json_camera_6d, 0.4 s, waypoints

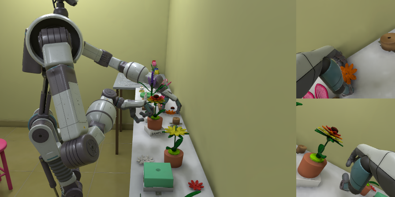R -6 120 1414, 51 82 25, 86 -47 -20, 14, tips 24 34 133, 26 82 135, 9 54 93. L 169 94 1882, -4 95 32, -100 -2 -5, 81, tips 21 -8 153, 34 -108 155, 9 -110 154. Camera 692, 4 -95 -31
{"right": {"position": [-0.006, 0.120, 1.414], "rotation": [0.050, -0.318, 0.947, 0.859, -0.469, -0.203], "gripper": 0.014, "thumb": [0.024, 0.034, 0.133], "index": [0.026, 0.082, 0.135], "middle": [0.009, 0.054, 0.093]}, "left": {"position": [0.169, 0.094, 1.882], "rotation": [0.041, 0.318, -0.947, -0.999, -0.020, -0.050], "gripper": 0.081, "thumb": [0.021, -0.008, 0.153], "index": [0.034, -0.108, 0.155], "middle": [0.009, -0.110, 0.154]}}

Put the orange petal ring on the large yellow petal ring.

{"right": {"position": [-0.006, 0.120, 1.414], "rotation": [0.050, -0.319, 0.947, 0.859, -0.469, -0.203], "gripper": 0.014, "thumb": [0.024, 0.034, 0.133], "index": [0.026, 0.082, 0.135], "middle": [0.009, 0.054, 0.093]}, "left": {"position": [0.168, 0.072, 1.875], "rotation": [0.041, 0.317, -0.947, -0.998, -0.022, -0.050], "gripper": 0.077, "thumb": [0.021, -0.010, 0.153], "index": [0.034, -0.107, 0.155], "middle": [0.009, -0.109, 0.155]}}
